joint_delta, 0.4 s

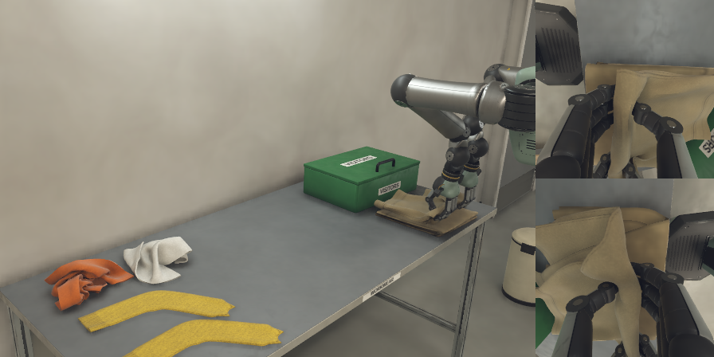R joints 90 31 -127 128 -60 -33 3, 375 -152 70, 20 0 -98, -98 2 -20, 9, tips 0 -12 143, 23 11 145, 0 15 146, -23 12 145. L joints 92 0 -124 115 -61 -23 21, 375 -5 70, 20 -2 -98, 98 0 20, 7, tips 0 11 143, 23 -9 145, 0 -14 146, -23 -9 146. Torso joints 819. Base. Camera -394 1666 814, 65 -68 -34, -72 -70 2

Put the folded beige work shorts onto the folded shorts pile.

R491480490520481442547491t500511495i500496499m500492498r500496498 L497480491521481452546493t500490496i500504499m500508497r500504498 B500500500
